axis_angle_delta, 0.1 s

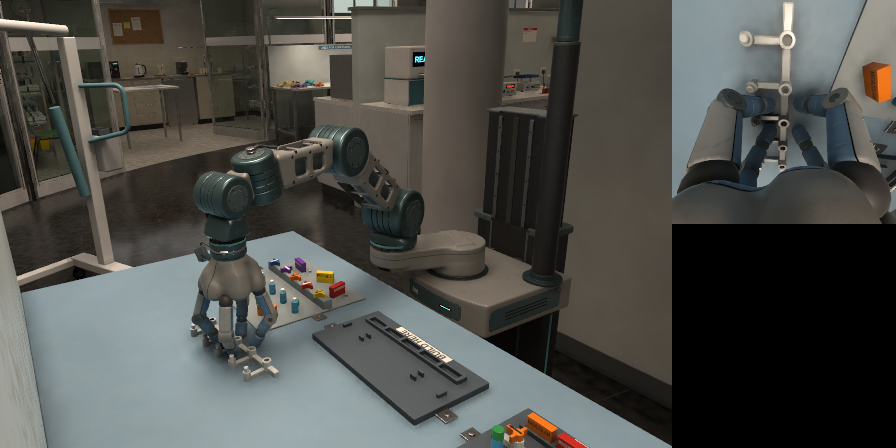R 675 116 17, 0 0 -100, -84 55 0, 39, tips 0 -29 157, 30 0 156, 0 29 156, -28 0 157. Base. Camera 928 916 502, -47 -82 -32, -86 51 -3

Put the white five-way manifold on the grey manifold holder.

position: 0.1 -0.1 1.2; rotation: -0.13 0.99 0.07 0.4; gripper: 0.0; thumb: 0.0 2.0 -0.9; index: -3.0 0.0 -1.4; middle: 0.0 -3.0 -1.4; ring: 2.9 0.0 -1.5
base: 0.0 0.0 0.0
